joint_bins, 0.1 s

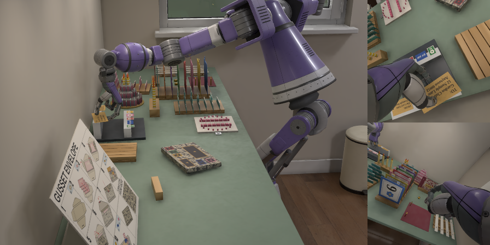R joints 134 97 -95 129 104 -57 -4, 394 -279 282, 2 14 -99, 81 58 10, 0, tips 33 78 94, 29 110 121, 5 40 64, -10 38 59. L joints 90 16 74 61 -56 -98 160, 448 602 85, 35 45 -82, 50 65 57, 32, tips 15 -23 124, 23 -70 125, 6 -70 125, -10 -40 66. Torso joints 415. Base. Camera -805 1774 730, 55 -75 -37, -81 -59 -1

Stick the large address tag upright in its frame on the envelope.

128 128 128 128 128 128 128 0 128 128 128 128 128 128 128 128 128 128 128 128 124 121 129 142 133 134 123 85 128 128 128 128 128 128 128 128 128 128 128 128 128 128 128 128
